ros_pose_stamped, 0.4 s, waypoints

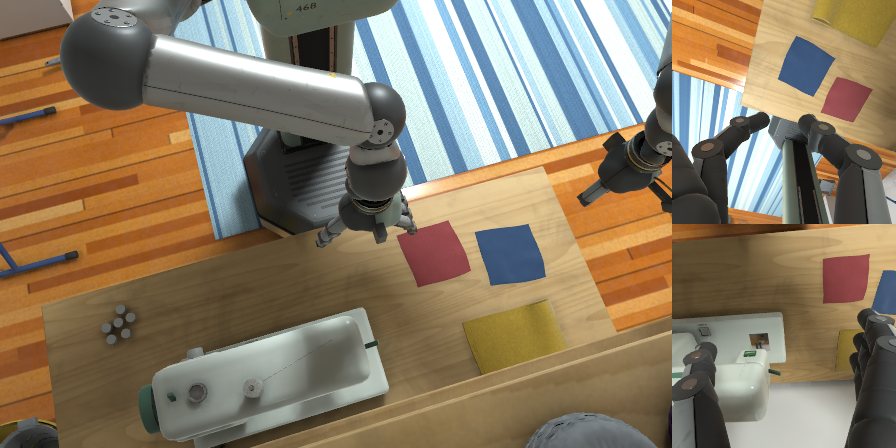R 522 -58 342, 1 0 -100, 0 100 0, 126, tips 0 -75 145, 23 74 147, 0 74 147, -23 74 147. L 567 353 317, 2 1 -100, 26 -97 0, 27, tips 0 23 145, 23 -104 128, 0 -21 146, -23 -104 128. Camera 762 -184 1196, -29 9 -95, 28 96 0
right_pose: {position: {x: 0.5216, y: -0.0582, z: 0.3418}, orientation: {x: -0.002, y: 1.000, z: -0.001, w: 0.007}}
right_gripper: {position: 0.1261}
right_thumb: {thumb_x: 0.0000, thumb_y: -0.0753, thumb_z: 0.1451}
right_index: {index_x: 0.0230, index_y: 0.0736, index_z: 0.1467}
right_middle: {middle_x: 0.0000, middle_y: 0.0736, middle_z: 0.1467}
right_ring: {ring_x: -0.0230, ring_y: 0.0736, ring_z: 0.1467}
left_pose: {position: {x: 0.5665, y: 0.3533, z: 0.3173}, orientation: {x: -0.991, y: -0.130, z: -0.010, w: 0.002}}
left_gripper: {position: 0.0266}
left_thumb: {thumb_x: 0.0000, thumb_y: 0.0230, thumb_z: 0.1454}
left_index: {index_x: 0.0230, index_y: -0.1035, index_z: 0.1282}
left_middle: {middle_x: 0.0000, middle_y: -0.0214, middle_z: 0.1465}
left_ring: {ring_x: -0.0230, ring_y: -0.1035, ring_z: 0.1282}

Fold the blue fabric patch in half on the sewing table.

right_pose: {position: {x: 0.5221, y: -0.0582, z: 0.3415}, orientation: {x: -0.001, y: 1.000, z: -0.001, w: 0.006}}
left_pose: {position: {x: 0.5685, y: 0.3357, z: 0.2529}, orientation: {x: -0.870, y: -0.493, z: -0.008, w: 0.004}}
left_gripper: {position: 0.0265}
left_thumb: {thumb_x: 0.0000, thumb_y: 0.0224, thumb_z: 0.1456}
left_index: {index_x: 0.0230, index_y: -0.1034, index_z: 0.1285}
left_middle: {middle_x: 0.0000, middle_y: -0.0215, middle_z: 0.1464}
left_ring: {ring_x: -0.0230, ring_y: -0.1034, ring_z: 0.1285}
